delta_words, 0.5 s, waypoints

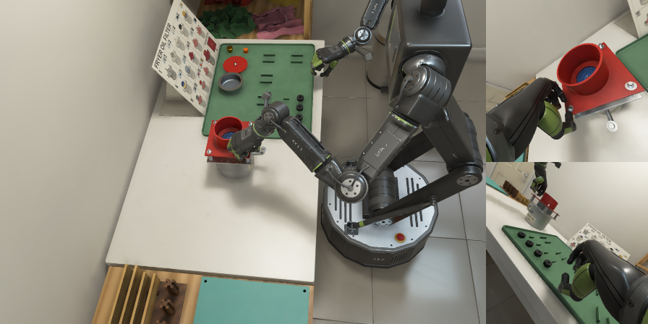R 170 1263 1266, -52 82 -23, -76 -57 -32, 11, tips 17 29 106, 17 66 108, 7 43 74, -9 41 66, -21 39 59. L -103 1177 851, 1 100 0, 100 -1 5, 11, tips 18 -28 107, 17 -66 108, 6 -43 74, -10 -40 66, -21 -39 59. Base. Camera 2087, -8 82 57, 100 9 0

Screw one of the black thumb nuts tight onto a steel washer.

R open 1t500500500i500500500m500500500l500500500 L up 70 open 1t500501500i500500500m500500500r500500499l499500499 B500500500
